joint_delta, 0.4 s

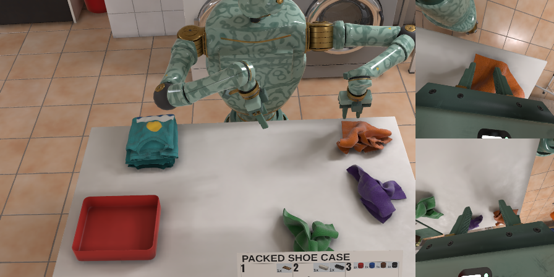R joints 100 18 -63 104 -126 117 137, 462 19 205, 0 35 -94, -100 0 0, 60. L joints 133 89 -123 140 133 -115 90, 306 350 62, -19 0 -98, -3 100 0, 39. Torso joints 207. Base. Camera 1803 -31 1455, -70 -8 -71, -4 100 -8

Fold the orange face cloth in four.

R500500500500500500500500 L457518475525381580432500 B500500500
